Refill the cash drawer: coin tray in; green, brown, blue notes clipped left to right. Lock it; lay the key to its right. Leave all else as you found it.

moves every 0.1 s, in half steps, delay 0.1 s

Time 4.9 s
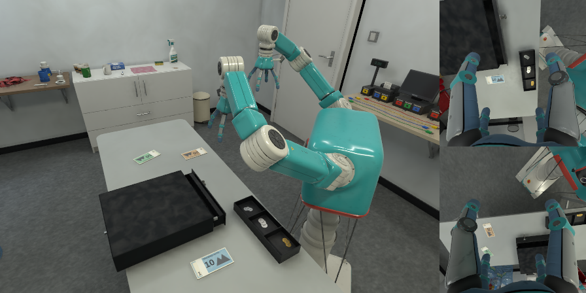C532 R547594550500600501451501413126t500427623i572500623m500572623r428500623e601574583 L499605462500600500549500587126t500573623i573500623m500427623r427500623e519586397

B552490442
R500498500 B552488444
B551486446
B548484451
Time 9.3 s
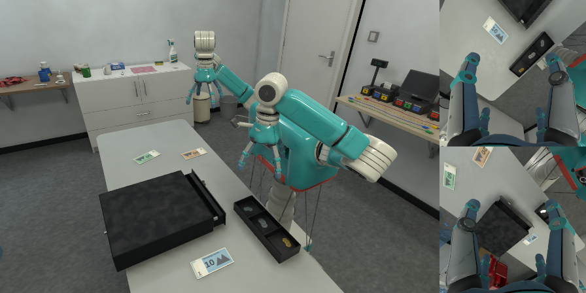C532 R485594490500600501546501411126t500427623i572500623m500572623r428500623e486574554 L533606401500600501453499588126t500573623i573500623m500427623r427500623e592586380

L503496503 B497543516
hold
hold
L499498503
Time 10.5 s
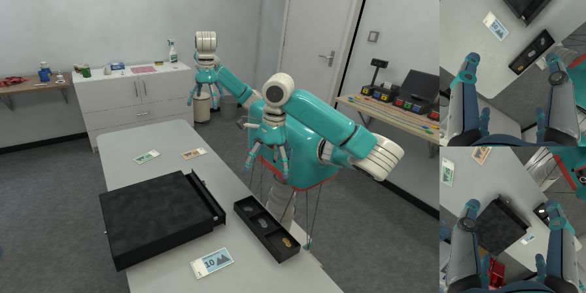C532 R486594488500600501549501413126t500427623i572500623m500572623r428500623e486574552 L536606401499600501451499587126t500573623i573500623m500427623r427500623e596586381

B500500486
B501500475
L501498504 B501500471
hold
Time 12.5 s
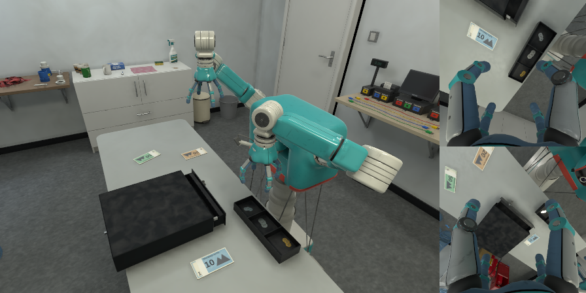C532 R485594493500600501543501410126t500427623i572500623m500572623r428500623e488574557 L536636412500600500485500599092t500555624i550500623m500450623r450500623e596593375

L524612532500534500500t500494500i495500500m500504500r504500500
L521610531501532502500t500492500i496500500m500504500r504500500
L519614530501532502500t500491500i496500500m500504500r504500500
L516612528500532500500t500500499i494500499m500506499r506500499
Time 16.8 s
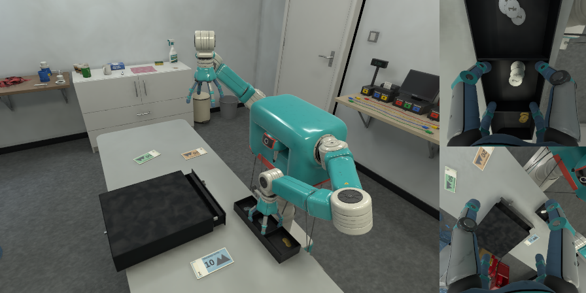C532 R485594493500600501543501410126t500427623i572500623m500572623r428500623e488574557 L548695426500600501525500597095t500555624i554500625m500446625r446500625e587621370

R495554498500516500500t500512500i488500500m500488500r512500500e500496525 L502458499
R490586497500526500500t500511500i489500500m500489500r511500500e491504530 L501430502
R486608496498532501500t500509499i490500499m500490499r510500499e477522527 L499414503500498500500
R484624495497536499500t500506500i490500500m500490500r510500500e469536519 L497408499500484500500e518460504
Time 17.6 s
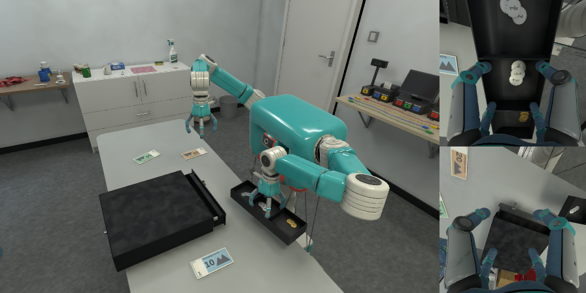C532 R479636491500600501503501400087t500447623i547500623m500547623r453500623e479585563 L546671425500600500500500600097t500556624i553500625m500446625r445500625e591608371

R483628493498532501500t500508500i489500500m500489500r511500500e473554488 L485496494500438500500e492498503
R483622493500530500500t500509500i495500500m500495500r505500500e478550484 L488496496500440500500e494500500
R485618494500526500500t500509500i495500500m500495500r505500500e479552482 L493498498500440500500e494498502
R488592496498518501500t500501499i497500499e484544484 L495498498500440500500
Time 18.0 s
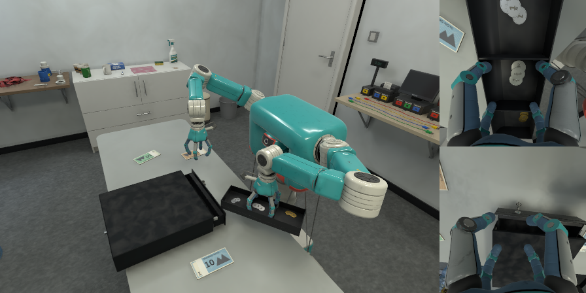C532 R475667489500600501478501403065t500458623i537500624m500537624r463500624e474596560 L543671424500600500451500587097t500556624i553500625m500446625r445500625e590607371

R493562498498512501500t500509498i483500496m500483496r517500496e489532491 L497496499498440501500
R497530499t500504500i499500500m500499500r501500500e494516496 L500496500498438501500
R500508500500502500500t500504501 L503496501500440500500
Rt500501501 L502498499501440502500
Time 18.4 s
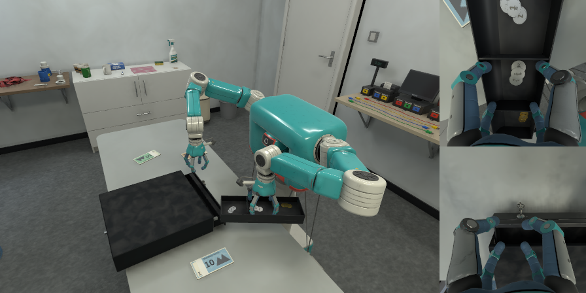C532 R474676489500600500472500404054t500464623i531500623m500531623r469500623e472601558 L542671424500600500418500557097t500556624i553500625m500446625r445500625e590606372

L502496499499438503500
Rt500501500 L502496499500440500500
L503496501500440500500
L502498499500440500500
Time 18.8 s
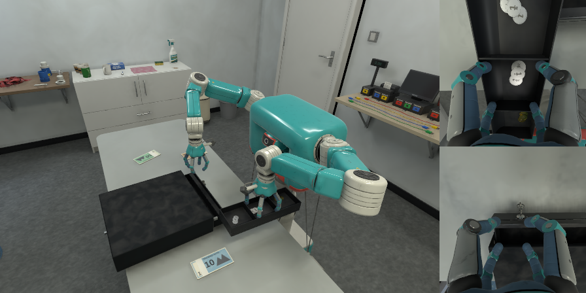C532 R474676489500600500472500404056t500465623i534500623m500534623r466500623e472601558 L542671424500600500402500521097t500556624i553500625m500446625r445500625e590606372

L502496499500440500500
L502496499500440500500e501490504
L503496501498438501500
L503496501498440501500
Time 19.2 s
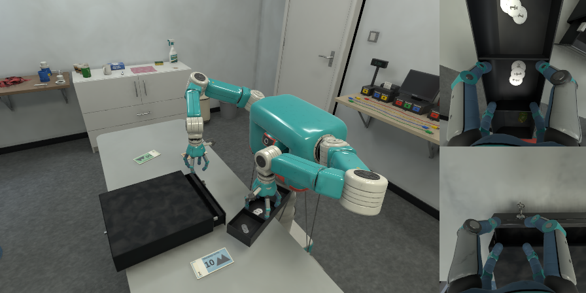C532 R474676489500600500472500404056t500465623i534500623m500535623r465500623e472601558 L542671423500600500403500476097t500556624i553500625m500446625r445500625e590605372

L502496499500440500500
L502496499500438500500
L502496499500438500500
L500496500500440500500
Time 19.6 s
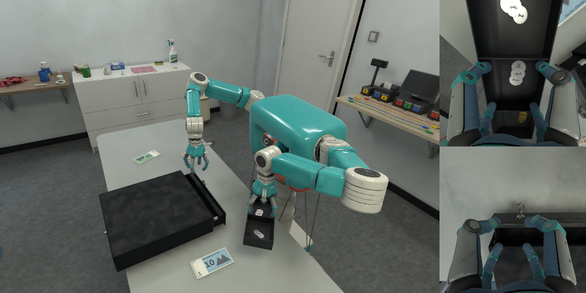C532 R474676489500600500472500404056t500465623i534500623m500535623r465500623e472601558 L542671423500600500427500431097t500556624i553500625m500446625r445500625e591605372

L500496500500440500500
L498496501498444501500e498494501
L497498499498450501500
L497502497500462500500
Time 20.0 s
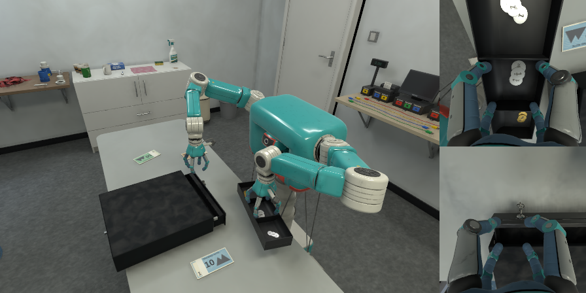C532 R474676489500600500472500404056t500465623i534500623m500535623r465500623e472601558 L542671423500600500458500409097t500556624i553500625m500446625r445500625e590604372

L497508497500476500500
hold
L501500502
L501498502501500502500
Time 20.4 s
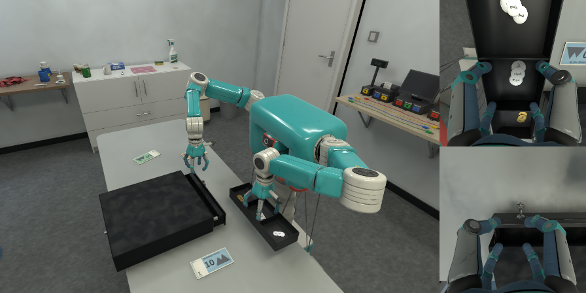C532 R474676489500600500472500404056t500465623i534500623m500535623r465500623e472601558 L541672422501600500472500404097t500556624i553500625m500446625r445500625e590605372

R503496501
hold
hold
hold
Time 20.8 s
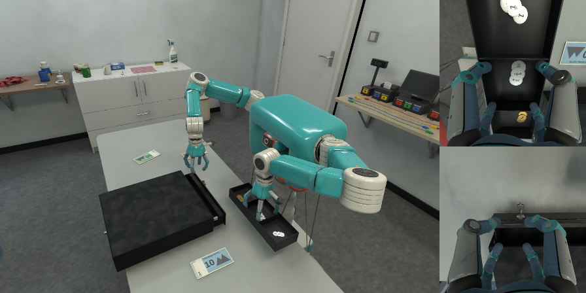C532 R474676489500600500472500404056t500465623i534500623m500535623r465500623e472601558 L541673423500600500472500404097t500556624i553500625m500446625r445500625e590605372

R503496501
R503494501
L503496501
hold
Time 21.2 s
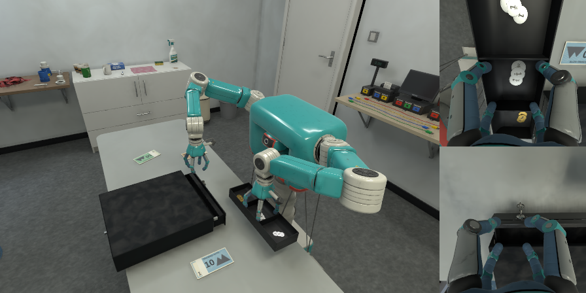C532 R474676489500600500472500404056t500465623i534500623m500535623r465500623e472600559 L541673423500600500472500404097t500556624i553500625m500446625r445500625e590605372

hold
hold
R498516501
R494536500
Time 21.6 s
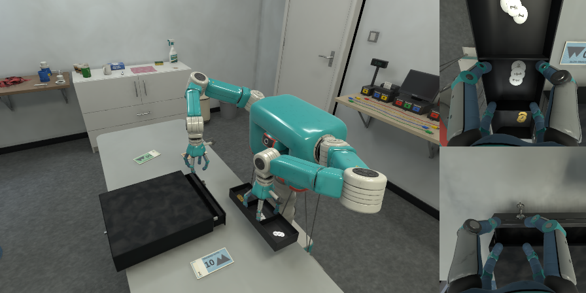C532 R474676489500600500472500404056t500465623i534500623m500535623r465500623e472601558 L541672423500600500472500404097t500556624i553500625m500446625r445500625e590605372

R494552500
R499556503500498500500
R514538510
R531518517e500496506
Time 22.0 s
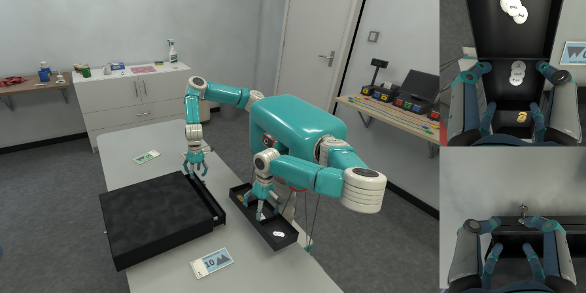C532 R474688490500600500473500404056t500465623i534500623m500535623r465500623e471607557 L541673423500600500472500404097t500556624i553500625m500446625r445500625e590605372

R548502528
R563498535
R581498546
R595498554m500499499r501500499
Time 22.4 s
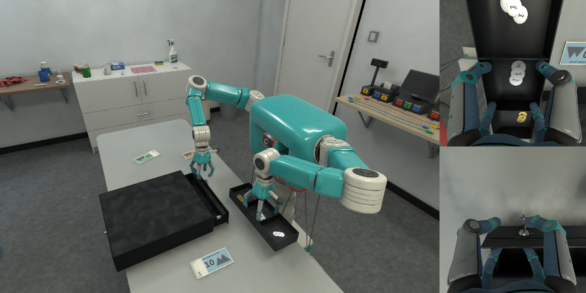C532 R484689495500600500473500404057t500465623i534500623m500536624r464500624e471604561 L541673423500600500472500404097t500556624i553500625m500446625r445500625e590605372

R600498558e506478511
R599498559m500498499r502500499
R588498554
R577498545
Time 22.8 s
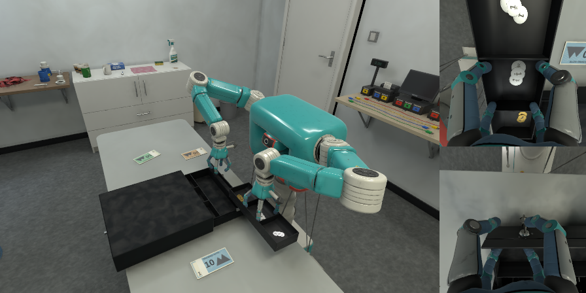C532 R507689508499600499473499404057t500465623i534500623m500535623r465500623e472600562 L541672423500600500472500404097t500556624i553500625m500446625r445500625e590605372

R564498537r501500500
R550498529502500499500
R532498519m500499500
R518498509
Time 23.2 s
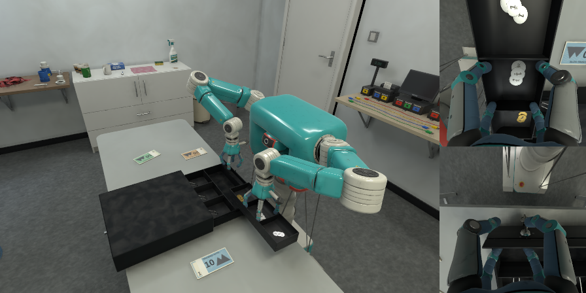C532 R518689514500600500473500404056t500465623i534500623m500535623r466500623e473600559 L541673423500600500472500404097t500556624i553500625m500446625r445500625e590605372

R512498504e502492493
R523500500501496496500e532442459
R530504502502494495500r500500501e580378420
R515500506502500499500m500500501r500500501e626348406
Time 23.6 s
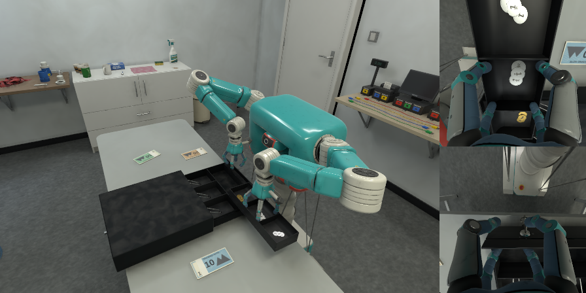C532 R521689515501600501475501403057t500465623i534500623m500536623r464500623e481587550 L541672423500600500472500404097t500556624i553500625m500446625r445500625e590605372

R496496508499506503500r502500501e618382432
R494496508e565446467
Rm500497500r503500500e516488492
hold
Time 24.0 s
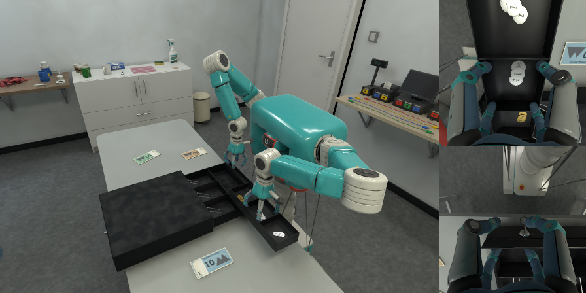C532 R521688516500600500473500404058t500465623i534500623m500536624r464500624e496571542 L541672423500600500472500404097t500556624i553500625m500446625r445500625e590605372

hold
R500496500t500492500i509500500m500507499r493500500 L495490516
R498488501t500484500i517500500m500518499r482500499 L487486536498498501500
R498468501t500477500i524500500m500527499r471500498e530466513 L473490562496498501500e427486527
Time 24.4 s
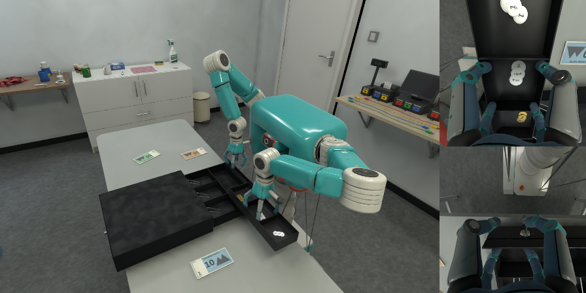C532 R520688516500600500473500404064t500461623i538500623m500538623r462500624e496571543 L540672425500600500472500404097t500556624i553500625m500446625r445500625e586604373

R492450503t500474500i527500500m500528500r471500499e562440519 L465494584495500504500
R462450511498496501500t500480500i524500499m500523499r477500499e523458562 L462496598496500506500
R424460524498492501500i515500499m500513499r488500500e454504613 L457496604496500506500
R397482538499490498500t500493499e408552644 L454498605497500503500
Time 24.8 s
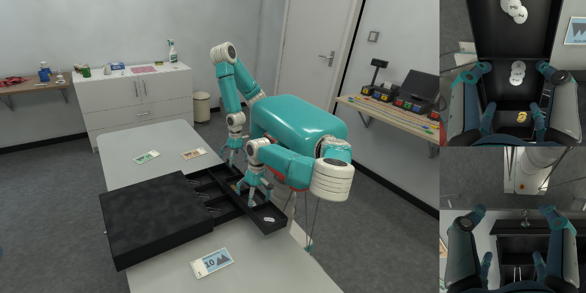C532 R512678518500600500476500403126t500431624i571500623m500572623r428500623e499564556 L531671445497600496473496404097t500556624i553500625m500446625r445500625e564602385

R383500540500490500500m500501500e405582647 L454498607497500503500
R383510540501490502500e425596634 L459496603495500504500
R381510541501490502500e452586614 L459496603495498504500
R379510542501490502500e472574592 L461502596
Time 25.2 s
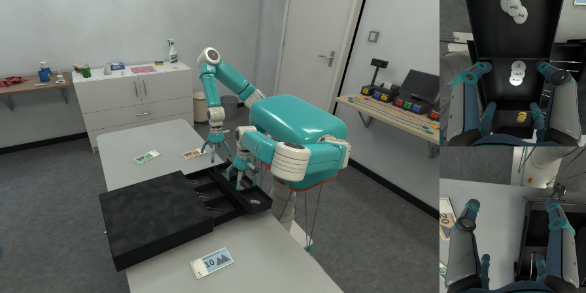C532 R486680527501600500482500402126t500427623i573500623m500573623r427500623e482582585 L521671467495600493474492404097t500556624i553500625m500446625r445500625e544601405

R379508542499488503500e486560570 L466508586501500502500
R381510541499488503500e494540544 L478518558
R383508540499490503500 L488522534
R382510538501490502500 L496514512
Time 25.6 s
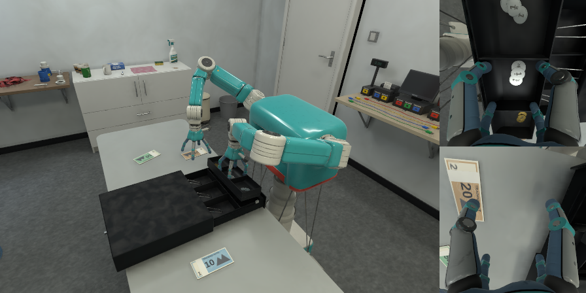C532 R463683536500600500489500401126t500427623i573500623m500573623r427500623e480593597 L516674480495600493474492404097t500556624i553500625m500446625r445500625e536604418

R380510539501488502500 L499502504
R381510541501488502500
R381510541499490503500e480532484
R381510541499492503500e476536474
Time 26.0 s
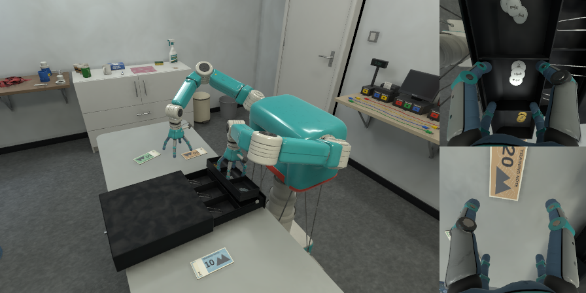C532 R438686544501600500497500400126t500427623i573500623m500573623r427500623e477600596 L515676481494600493474492404097t500556624i553500625m500446625r445500625e536604418

R381508541501492502500e473544465
R387508539501492502500e473550459
R394508536e472556450
R416506531501496502500
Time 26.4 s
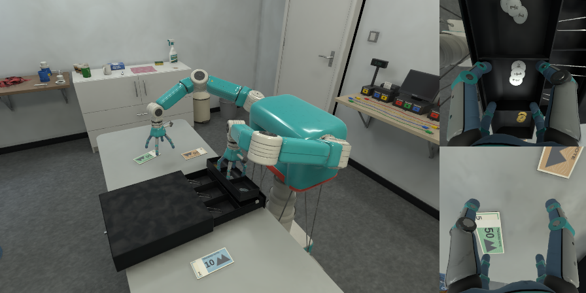C532 R413688553501600500503500400126t500427623i573500623m500573623r427500623e471611587 L515676481494600493474492404097t500556624i553500625m500446625r445500625e536604418

R434502525
R461498516
hold
R499496503
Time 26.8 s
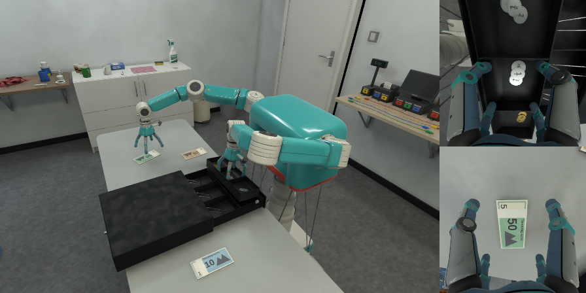C532 R402690557501600500504500400126t500427623i573500623m500573623r427500623e468618580 L515676481494600493474492404097t500556624i553500625m500446625r445500625e536604418

hold
hold
hold
L504498501
L508500499499502503500
